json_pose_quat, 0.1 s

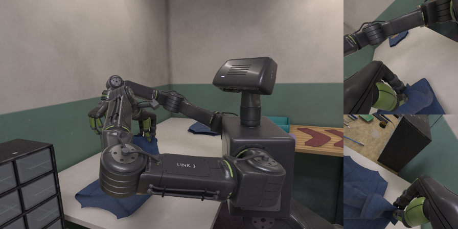R 589 -124 208, -1 -2 -100, 43 90 -2, 2, tips 14 32 125, 22 48 125, 4 51 126, -12 47 122, -28 49 109. L 370 -69 207, -6 -19 -98, 28 94 -20, 2, tips 14 -36 125, 19 -53 126, 4 -52 126, -13 -48 122, -28 -49 109. Base. Camera 173 731 461, 14 -97 -20, -99 -14 -4
{"right": {"position": [0.589, -0.124, 0.208], "rotation": [0.005, -0.222, -0.975, 0.010], "gripper": 0.002, "thumb": [0.014, 0.032, 0.125], "index": [0.022, 0.048, 0.125], "middle": [0.004, 0.051, 0.126], "ring": [-0.012, 0.047, 0.122], "little": [-0.028, 0.049, 0.109]}, "left": {"position": [0.370, -0.069, 0.207], "rotation": [0.014, -0.141, -0.985, 0.100], "gripper": 0.002, "thumb": [0.014, -0.036, 0.125], "index": [0.019, -0.053, 0.126], "middle": [0.004, -0.052, 0.126], "ring": [-0.013, -0.048, 0.122], "little": [-0.028, -0.049, 0.109]}, "base": [0.000, 0.000, 0.000]}

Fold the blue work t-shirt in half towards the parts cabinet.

{"right": {"position": [0.589, -0.128, 0.208], "rotation": [0.006, -0.222, -0.975, 0.008], "gripper": 0.000, "thumb": [0.017, 0.059, 0.115], "index": [0.019, 0.035, 0.119], "middle": [0.005, 0.043, 0.123], "ring": [-0.012, 0.048, 0.122]}, "left": {"position": [0.369, -0.073, 0.207], "rotation": [0.014, -0.141, -0.985, 0.098], "gripper": 0.000, "thumb": [0.018, -0.060, 0.115], "index": [0.019, -0.036, 0.120], "middle": [0.004, -0.046, 0.122], "ring": [-0.012, -0.047, 0.122], "little": [-0.027, -0.049, 0.109]}, "base": [-0.001, -0.002, 0.000]}
